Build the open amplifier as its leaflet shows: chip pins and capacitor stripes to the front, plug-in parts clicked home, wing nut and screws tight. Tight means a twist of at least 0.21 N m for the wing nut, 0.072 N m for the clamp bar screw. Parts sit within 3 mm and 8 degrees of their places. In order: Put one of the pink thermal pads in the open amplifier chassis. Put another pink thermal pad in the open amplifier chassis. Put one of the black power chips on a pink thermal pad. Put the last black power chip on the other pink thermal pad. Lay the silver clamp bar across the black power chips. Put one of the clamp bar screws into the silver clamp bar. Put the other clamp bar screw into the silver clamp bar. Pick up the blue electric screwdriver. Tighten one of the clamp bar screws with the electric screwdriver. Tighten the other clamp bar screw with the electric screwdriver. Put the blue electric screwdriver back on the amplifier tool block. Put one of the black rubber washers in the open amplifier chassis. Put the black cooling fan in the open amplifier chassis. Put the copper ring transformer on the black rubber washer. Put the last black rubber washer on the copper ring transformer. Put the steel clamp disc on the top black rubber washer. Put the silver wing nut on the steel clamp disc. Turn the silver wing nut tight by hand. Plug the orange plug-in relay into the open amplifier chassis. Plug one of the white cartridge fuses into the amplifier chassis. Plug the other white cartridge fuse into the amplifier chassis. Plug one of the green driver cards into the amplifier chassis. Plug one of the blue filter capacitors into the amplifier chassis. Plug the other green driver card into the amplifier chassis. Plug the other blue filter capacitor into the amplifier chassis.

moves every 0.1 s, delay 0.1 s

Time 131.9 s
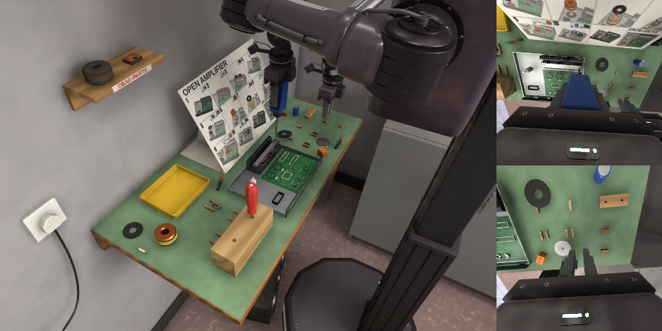C544 R570683504500600500552500586015e625572535 L525653481500600500553500585042e503558415

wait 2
L501501498
L501502497
L501502497
L500502498
L500502498
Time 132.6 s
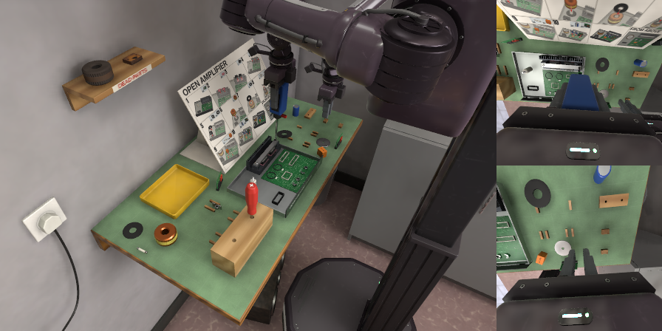C544 R570683504500600500552500586015e625572535 L525655481500600500553500585042e503558415

L501501498
L501500498
L501500498
hold
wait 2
L500500498
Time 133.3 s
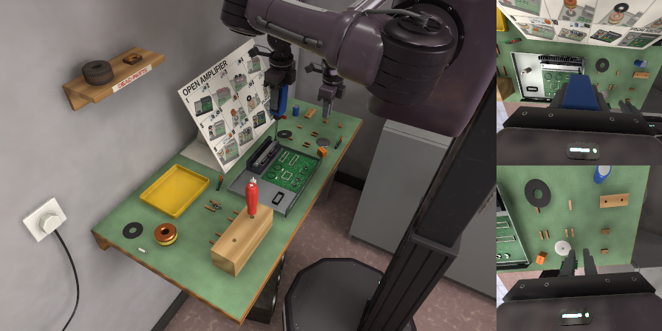C544 R570683504500600500552500586015e625572535 L525656481499600500553500585042e503559415

L500501498
hold
hold
L501502498
L501503498
hold
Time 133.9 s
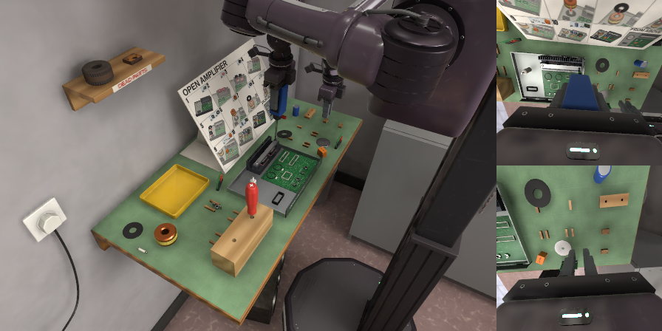C544 R570683504500600500552500586015e625572535 L525656481500600500553500585042e503559415

L500504498
hold
hold
L501505498
hold
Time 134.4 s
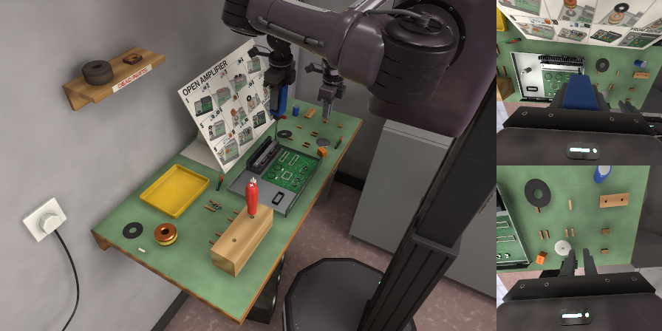C544 R571683504500600500552500586015e625572535 L525656481500600500553500585042e504559415

hold
L500504498
hold
hold
L501504497
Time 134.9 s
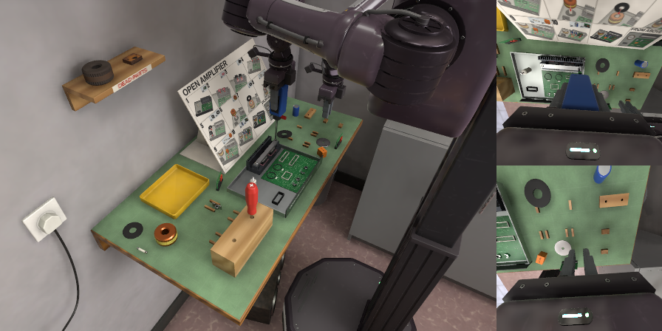C544 R570683504500600500552500586015e625572535 L525656481500600500553500585042e504559416

hold
hold
L500504498
hold
hold
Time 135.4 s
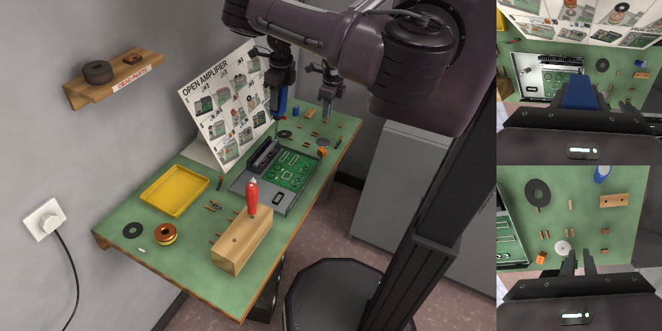C544 R570683504500600500552500586015e625572535 L525656481500600500553500585042e504559415

hold
hold
L501504498
hold
hold
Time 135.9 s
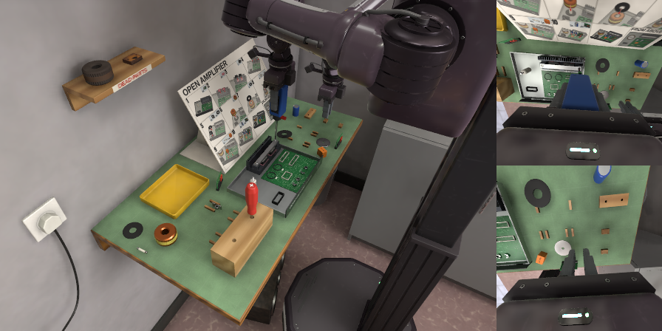C544 R570683504500600500552500586015e625572535 L525657481500600500553500585042e504560416

hold
L500504498
hold
hold
L501504498
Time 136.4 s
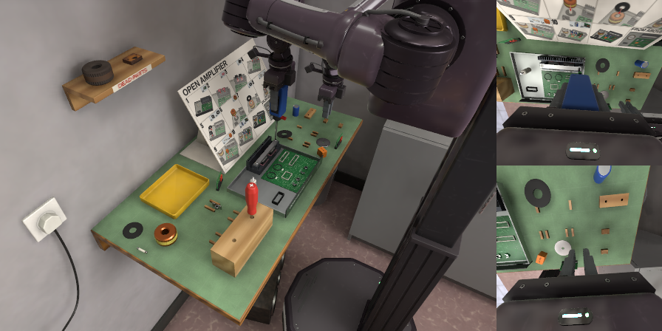C544 R570683504500600500552500586015e625572535 L525657481500600500553500585042e504560416

hold
hold
hold
L500504498
hold
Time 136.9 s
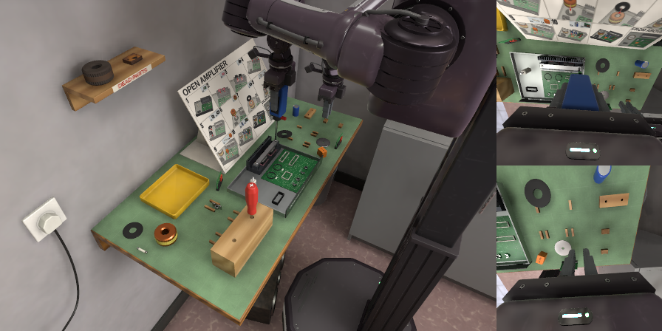C544 R570683504500600500552500586015e625572535 L525657481500600500553500585042e504560416

hold
L501504498
hold
hold
hold
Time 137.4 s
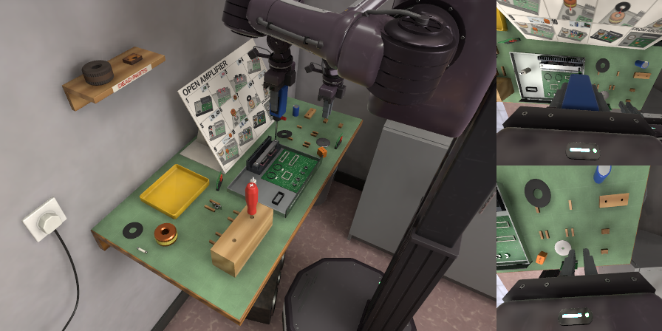C544 R570683504500600500552500586015e625572535 L525657481500600500553500585042e504560416

hold
L501504498
hold
L501504498
hold
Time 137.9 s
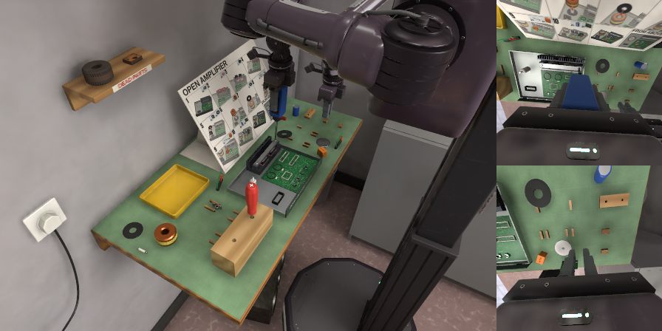C544 R570683504500600500552500586015e625572535 L524657481500600500551500586042e503560415

L501505498
hold
hold
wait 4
L501503498500501500500
L501499498500500500500
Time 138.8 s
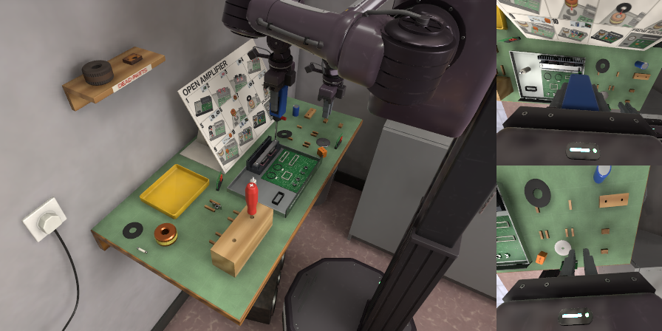C544 R571683504500600500552500586015e625572535 L525657481500600500551500586042e504560416

L501490498
L501477498e501483500
L499465494e500471497
L496464487e495471489
L489470476e490471480
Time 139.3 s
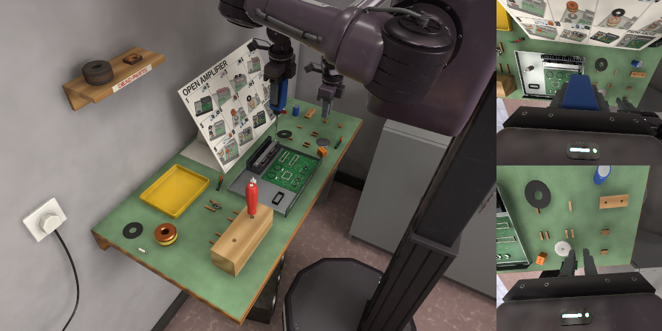C544 R570683504500600500552500586015e625572535 L524649480500600500552500586042e503553414

L481478465e484475469
L475487455e479485460
L472494447e478491453
L472497444e481494450
L473498445500501500500e485496449
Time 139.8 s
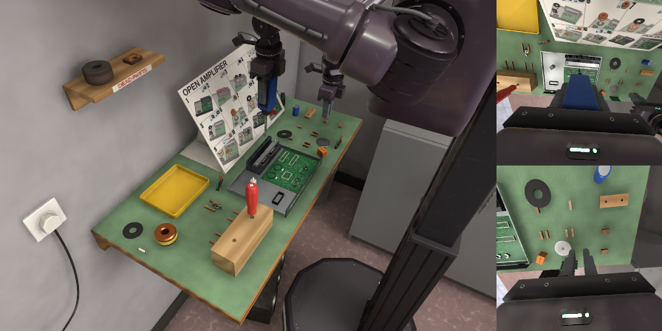C544 R570683504500600500552500586015e625572535 L513639461500600500551500586042e492542394

L476499444e489498447
L479499443e494497446
L482499441
L485499440
L489499439
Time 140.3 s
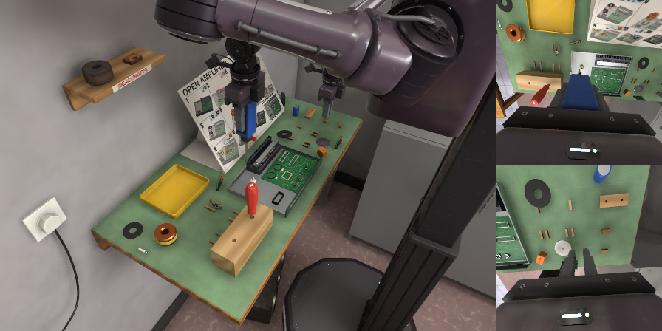C544 R570683504500600500552500586015e625572535 L499639430500600501552500585042e486540363

L492499438499501500500
L495499438
L498499439
L498501442500500500500
L498504446
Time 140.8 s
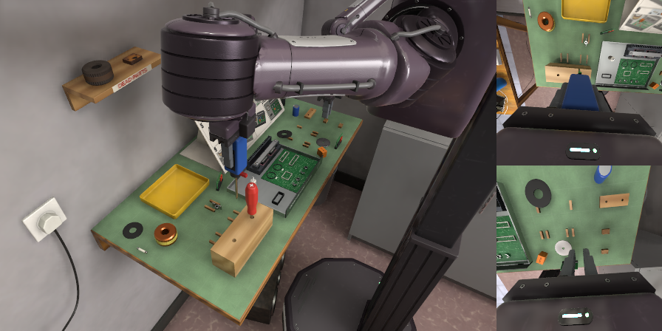C544 R570683504500600500552500586015e625572535 L493639397500600500553500585042e495546327

L499510455
L500514467
L500516482
L500515494
L500511500
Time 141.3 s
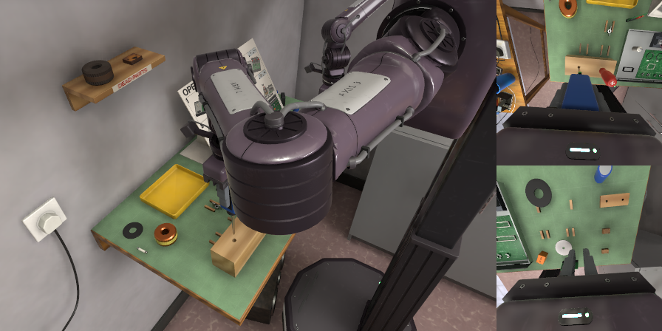C544 R570683503500600500552500586015e625572535 L492646376500600501553499585042e510558307

L501505500
hold
L502499499
hold
hold
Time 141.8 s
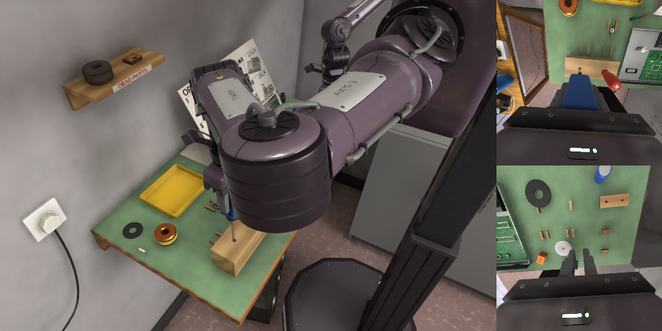C544 R570683504500600500552500586015e625572535 L492649376500600500553500585042e509558308

hold
hold
L502498501
L502498502
hold
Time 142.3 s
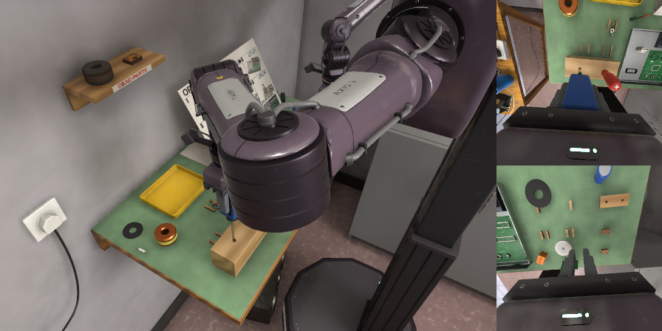C544 R570683504500600500552500586015e625572535 L492649376500600500553500585042e509558308

hold
hold
L502499499
L502501499
L502502499
L501503499
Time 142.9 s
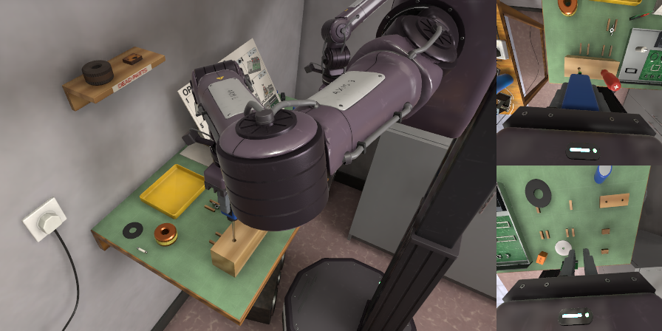C544 R570683503500600500552500586015e625572535 L492650376500600500553500585042e509558308

L501504500
L501504500e497504501
L502502500
L502500499
hold
